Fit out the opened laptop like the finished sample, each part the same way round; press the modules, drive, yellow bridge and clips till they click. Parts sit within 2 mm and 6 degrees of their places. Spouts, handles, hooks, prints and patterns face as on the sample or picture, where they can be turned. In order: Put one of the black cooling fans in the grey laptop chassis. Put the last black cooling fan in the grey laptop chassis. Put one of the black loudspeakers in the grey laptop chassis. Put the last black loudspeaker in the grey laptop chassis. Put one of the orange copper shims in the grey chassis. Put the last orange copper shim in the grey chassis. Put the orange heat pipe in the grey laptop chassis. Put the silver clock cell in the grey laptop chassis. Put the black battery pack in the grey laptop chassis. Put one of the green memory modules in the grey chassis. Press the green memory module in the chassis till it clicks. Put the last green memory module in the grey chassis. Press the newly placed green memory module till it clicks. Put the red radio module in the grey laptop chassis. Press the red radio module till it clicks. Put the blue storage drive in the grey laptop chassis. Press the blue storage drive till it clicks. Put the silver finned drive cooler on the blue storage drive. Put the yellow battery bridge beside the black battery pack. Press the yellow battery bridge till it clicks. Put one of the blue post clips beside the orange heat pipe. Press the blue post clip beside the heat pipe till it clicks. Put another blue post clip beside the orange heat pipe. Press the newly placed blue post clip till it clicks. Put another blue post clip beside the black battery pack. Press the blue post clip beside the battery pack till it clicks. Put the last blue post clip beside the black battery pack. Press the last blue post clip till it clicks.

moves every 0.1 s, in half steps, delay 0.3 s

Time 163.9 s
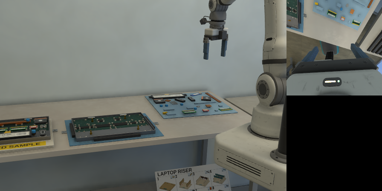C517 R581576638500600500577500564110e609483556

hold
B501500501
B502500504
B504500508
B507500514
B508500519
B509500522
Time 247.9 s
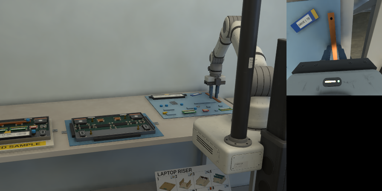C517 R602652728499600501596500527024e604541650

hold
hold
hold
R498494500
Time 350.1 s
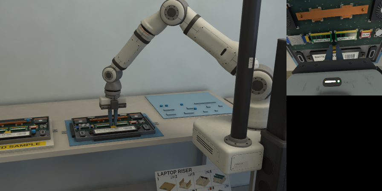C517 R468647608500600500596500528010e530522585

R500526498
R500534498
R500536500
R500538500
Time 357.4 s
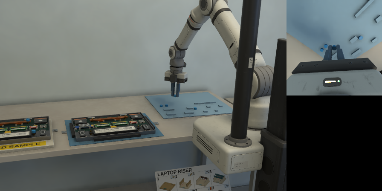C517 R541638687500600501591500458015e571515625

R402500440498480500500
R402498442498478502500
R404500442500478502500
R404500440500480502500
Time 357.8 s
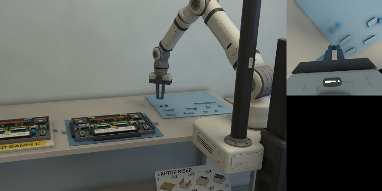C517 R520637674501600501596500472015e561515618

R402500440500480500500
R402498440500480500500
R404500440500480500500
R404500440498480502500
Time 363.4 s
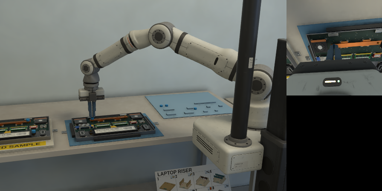C517 R443644626500600499596500529004e520545593

R500532500
R500542498
R500544498
R500546500
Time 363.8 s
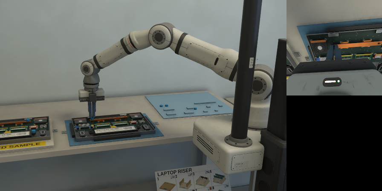C517 R442645626500600500596500529004e519545594

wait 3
R500540500
R500530500
R502506502
R508482506500502500520
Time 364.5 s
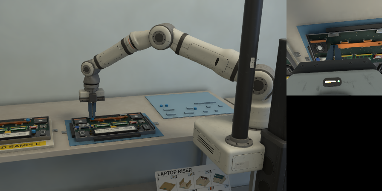C517 R443646626500600500596501529004e519546594

R529462520500508500500
R552452535500514502500
R577470554500520500500
R594490567500524500500
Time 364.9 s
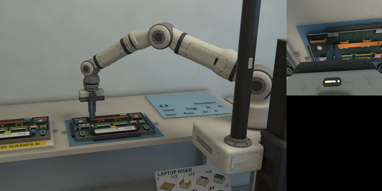C517 R443645626501600499596500528007e520544594

R605498574500526500500
R609498576500528498500
R609500576500528498500
R609500576502528500500
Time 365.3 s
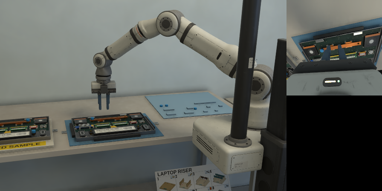C517 R458638637500600499599500515024e529532599

R611500576502528500500
R611498576500530498500
R609500576500530498500
R609500576502528498500
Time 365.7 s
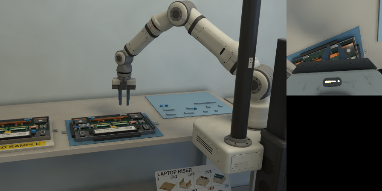C517 R481638653500600500600500495024e541523607

R609502576502528500500
R607502576500528500500
R604510572500526500500
R596516566502524498500
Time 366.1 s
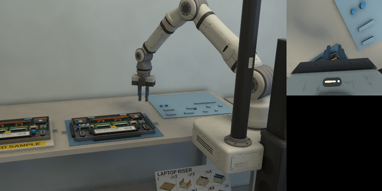C517 R504638669500600500596500473024e552519616

R573524550502520498500
R548528533500514500500
R525522517500506500500
R510512507
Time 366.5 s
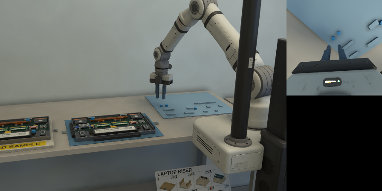C517 R524639683500600500590500457024e563520625

hold
hold
hold
hold
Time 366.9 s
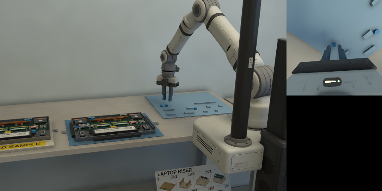C517 R533644689500600500586500450024e566522629

hold
R500502500
R498506500
R498516500
R500524500
R500526500
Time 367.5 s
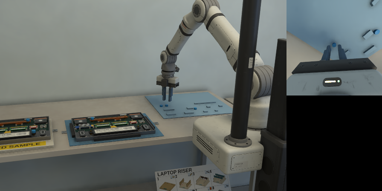C517 R533645689500600500586500450024e566523629

R500524500
R500518500
R500510500
hold
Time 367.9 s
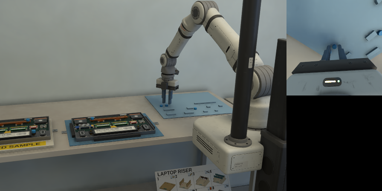C517 R533649690500600500586500450024e565525630

hold
R500500500500500500486
hold
hold
hold
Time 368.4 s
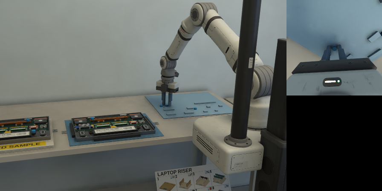C517 R533652690500600500586500450024e565527631

hold
hold
R500498498500500500494
R500498498500500500504
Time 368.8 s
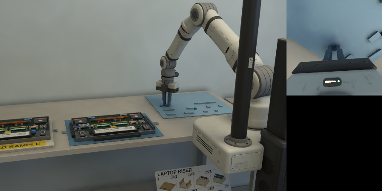C517 R533652690500600500586500450015e565527631

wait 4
R500494500
R500486500
R496466496
R489450489500498500500
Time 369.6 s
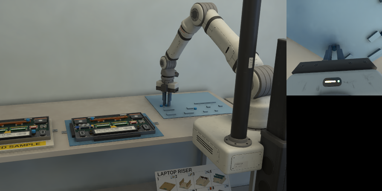C517 R533651689500600500586500450015e565527631

R474442471500492500500
R457448454500486500500
R440466441500482500500
R430484432498478500500
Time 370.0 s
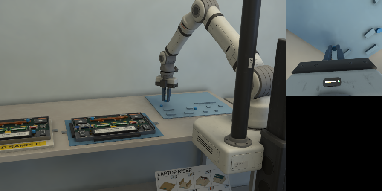C517 R531644688500600500587500451015e565523628

R424494426498478500500
R423498424498478500500
R423500424500476500500
R423500424500476500500
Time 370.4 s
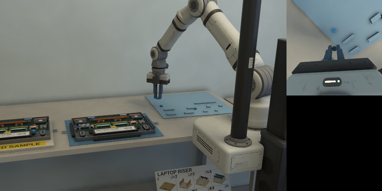C517 R518637675500600500593500464015e561517620

R423500424498476500500
R423500424498476502500
R424502426498478502500
R426504428498478500500
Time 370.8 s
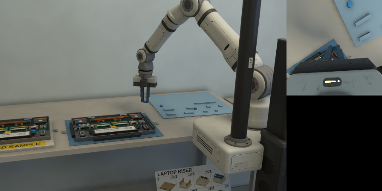C517 R502637659501600500598499480015e552516611

R436512438500480500500
R449520451500484502500
R468526470
R485528483500496500500
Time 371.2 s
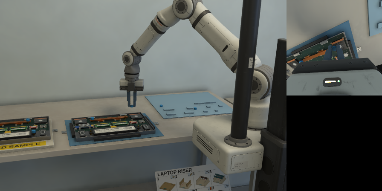C517 R486638643501600499600499497015e544517603

R496520494500498500500
R498510498
hold
R500500500
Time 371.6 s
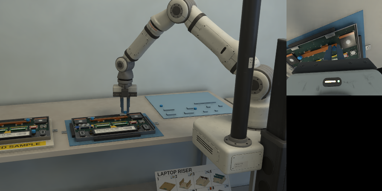C517 R480644637500600499600500503015e538521600

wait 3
R500502500
hold
R502504500
hold
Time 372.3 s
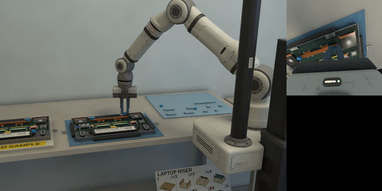C517 R480644637500600499600500503015e537522601

R502504500
R500506500
R500508500
R500508500
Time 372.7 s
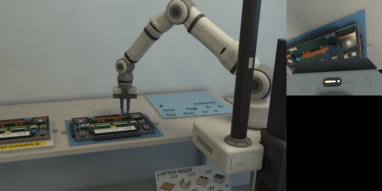C517 R480645637500600499600500503015e537522601

hold
hold
hold
hold
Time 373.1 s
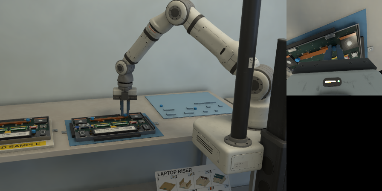C517 R480647637500600499600500503015e537523601

hold
R500500500500500500510
R500500500500500500505
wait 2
R500496498
R500492498
R500490500
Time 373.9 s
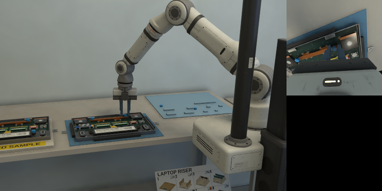C517 R480647637500600499600500503025e537523601

R500488500
R500490500
R502494496
hold
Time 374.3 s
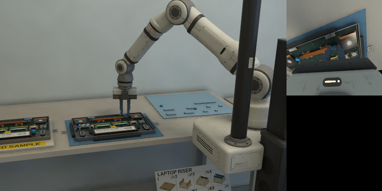C517 R480646637500600499600500503020e537522601

R500500498
hold
R500500500500500500487
hold
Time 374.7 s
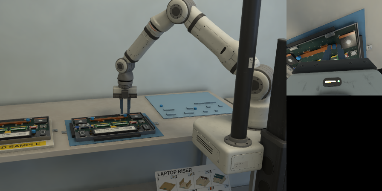C517 R480644637500600499600500503020e538521600

hold
hold
hold
hold
R500500498
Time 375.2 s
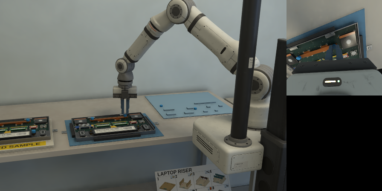C517 R480644637500600499600500503006e537521600

R500502498
R500508500
R500516500
R500522500
R500532500
R500536500
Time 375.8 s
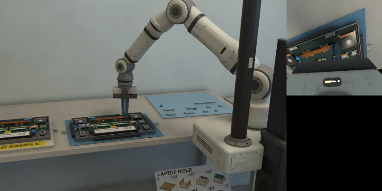C517 R480645637500600499600500503004e537522601

R500538500
hold
hold
hold
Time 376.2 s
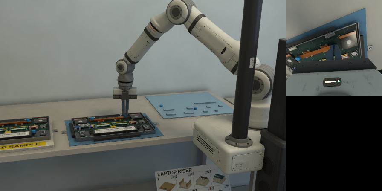C517 R480645637499600500600501503004e537522601

hold
R500532500
R500522502
R502502504
R509478512500502500520
R528460530500504500500
R547456549500508500500
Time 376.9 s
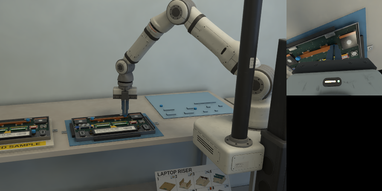C517 R480645637500600500600500503004e537522601

R564476570500512500500
R577492588500514500500
R586498595502516500500
R588498597502518500500
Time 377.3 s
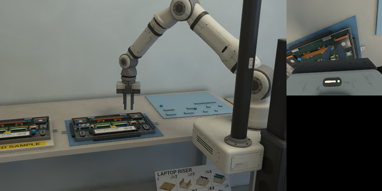C517 R485639642500600499600500500024e542518602

R588500597502518498500
R588504597500516498500
R583510591500514500500
R575518584502514500500
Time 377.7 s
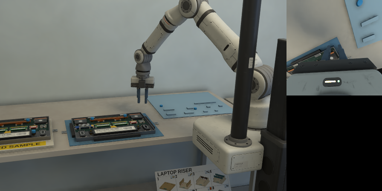C517 R502638662500600500599500488024e552517612

R558524565502512500500
R539526544502508500500
R521522521
R506512508
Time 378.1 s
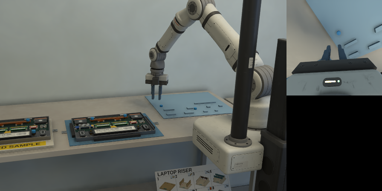C517 R518639679500600499598500478024e560520623

hold
hold
R500500498
hold
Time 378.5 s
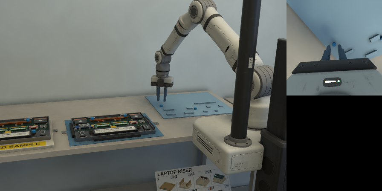C517 R525644688500600500596500474024e562524627

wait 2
R500502500
R500506500
R500516498
R500522498
R500526498
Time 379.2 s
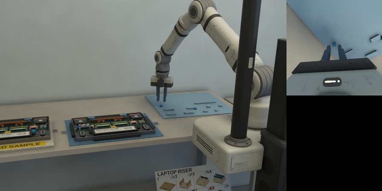C517 R525645687500600500596500474024e562524627

R500526500
R500518500
R500508500
R500502500
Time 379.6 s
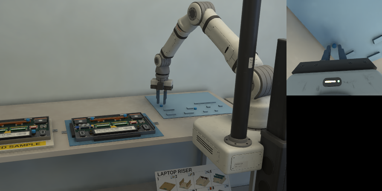C517 R525649687500600500596500474024e561526629

hold
R500500500500500500486
hold
hold
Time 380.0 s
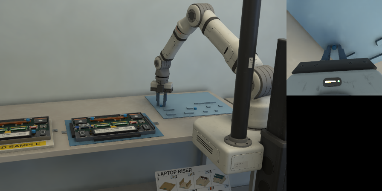C517 R525652687500600500596500474024e561528629

hold
hold
hold
R500500500500500500494
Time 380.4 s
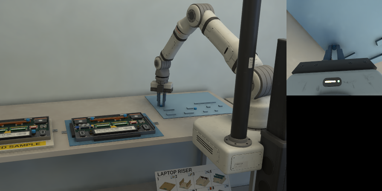C517 R525652687500600500596500474016e561528629

R500500500500500500504
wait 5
R500494500
R500484498
R496464492
R489446485500498500500
R474442467500492500500
R457448448500486500500
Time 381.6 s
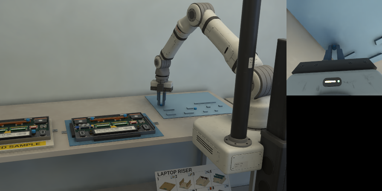C517 R525649687500600500596500474015e561527629

R444468431500482500500
R435486420500482500500
R431498414498480500500
R429498414498478500500
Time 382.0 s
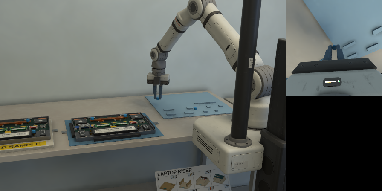C517 R520639681500600501598500479015e560519622

R429500414500478500500
R431500414500480500500
R431500414500480500500
R429498416498480500500
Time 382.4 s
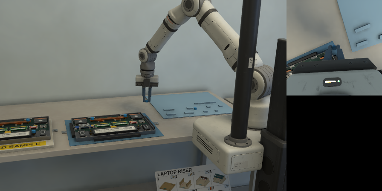C517 R504637661500600500600500496015e553516612

R429500416498478500500
R429500414500478502500
R431500414500480502500
R431498414498480500500
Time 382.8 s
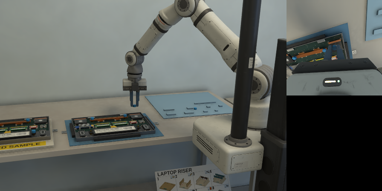C517 R489637643500600500599500511015e545515603

R431500414498480500500
R429500414500478500500
R429498414500478502500
R431500414500480500500
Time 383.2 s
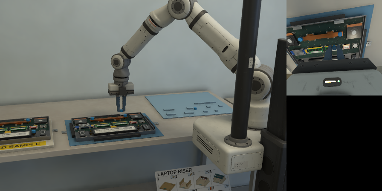C517 R474637624500600500597500526015e538517593

R431502416498480500500
R433504418498480500500
R442510427500482502500
R452518441500486502500
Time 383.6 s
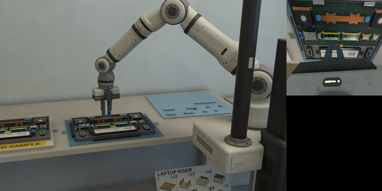C517 R459637606500600501591500541015e530520583

R468526462500490502500
R483530481
R494522492
R498512498
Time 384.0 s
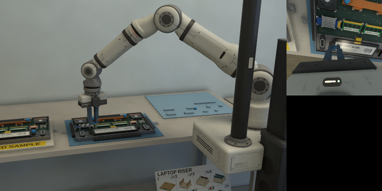C517 R448640592500600500586500551015e523527576

hold
hold
hold
hold
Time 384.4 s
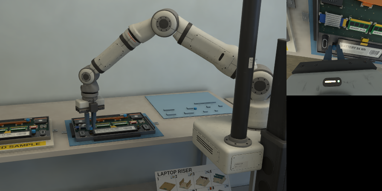C517 R446645590499600500585500552015e521531574

hold
R500500502
R500502502
R500504502
R500504500
R500504500
R500506500
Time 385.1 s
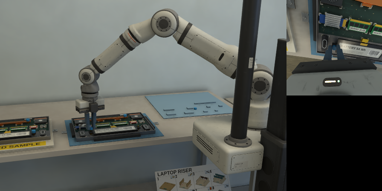C517 R446645590499600500585500552015e521531575

R500508500
R500508500
hold
hold
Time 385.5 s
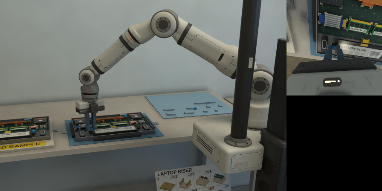C517 R446646591499600500585500552015e520532575

hold
hold
hold
R500500500500500500510
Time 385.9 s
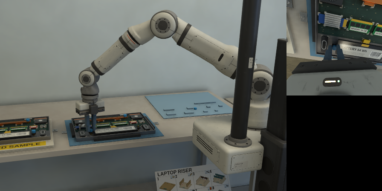C517 R446647590499600500585500552015e520532575

R500500500500500500505
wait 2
R500496500
R500492500
R500490500
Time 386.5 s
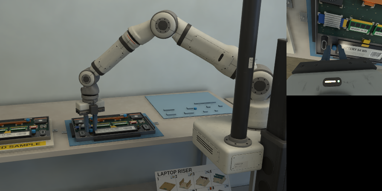C517 R446647590499600500585500552022e520532575

R500488500
R500490500
hold
hold
